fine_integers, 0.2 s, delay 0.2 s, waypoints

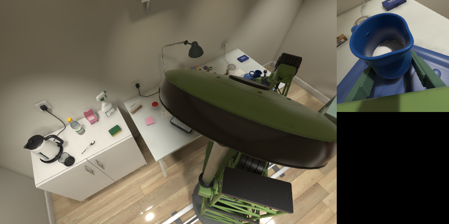R 1129 -125 51, 71 40 -59, 49 -87 0, 72. Base. Camera -338 260 1415, 52 21 -83, 28 -96 -7
112896,-12461,5108,-25225,-6690,-12913,7201,0,0,0

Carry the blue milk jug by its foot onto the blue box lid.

112813,-12438,4760,-25202,-6685,-12944,6242,21,2,-7
